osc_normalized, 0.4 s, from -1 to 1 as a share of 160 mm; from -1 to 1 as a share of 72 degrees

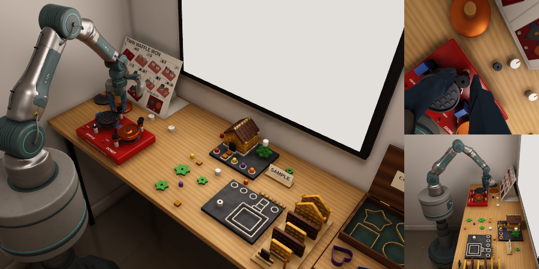R 544 215 102, -1 0 -100, 70 -71 -1, 33. Base. Camera -185 -1105 1139, 53 56 -63, 73 -68 0

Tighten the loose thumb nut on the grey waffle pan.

[0.023, 0.038, 0.005, 0.002, 0.001, 0.342, 0.26, 0.000, 0.000, 0.000]
